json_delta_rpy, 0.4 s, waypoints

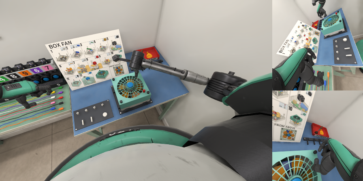R 483 -140 932, 0 0 -100, 88 -48 0, 14, tips 17 26 106, 17 68 108, 6 43 74, -10 40 66, -21 39 59. L 388 347 987, -1 -1 -100, -59 81 0, 32, tips 15 -15 108, 15 -80 110, 7 -43 74, -10 -40 66, -22 -39 59. Base. Head -15 59. Camera 72 -17 1433, 49 -13 -86, -26 -97 0

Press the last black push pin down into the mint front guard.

{"right": {"position": {"x": -0.3, "y": 0.6, "z": -7.2}, "rotation": {"roll": 0.0, "pitch": 0.0, "yaw": 0.1}, "grip": 0.11, "thumb": {"thumb_x": 0.5, "thumb_y": 3.5, "thumb_z": -1.0}, "index": {"index_x": 0.5, "index_y": -3.0, "index_z": -1.0}, "middle": {"middle_x": 0.0, "middle_y": 0.3, "middle_z": -0.7}, "ring": {"ring_x": 0.0, "ring_y": 0.0, "ring_z": -1.0}, "little": {"little_x": -0.4, "little_y": 0.1, "little_z": -0.8}}, "left": {"position": {"x": 0.0, "y": 0.0, "z": 0.1}, "grip": 0.34, "thumb": {"thumb_x": 0.0, "thumb_y": 0.1, "thumb_z": 0.0}, "index": {"index_x": 0.0, "index_y": 0.1, "index_z": 0.0}, "middle": {"middle_x": 0.0, "middle_y": 0.0, "middle_z": -0.2}, "ring": {"ring_x": 0.0, "ring_y": 0.0, "ring_z": -0.1}, "little": {"little_x": 0.2, "little_y": -0.1, "little_z": -0.3}}, "base": {"forward": -0.2, "left": 0.0, "turn_left": 0.0}}
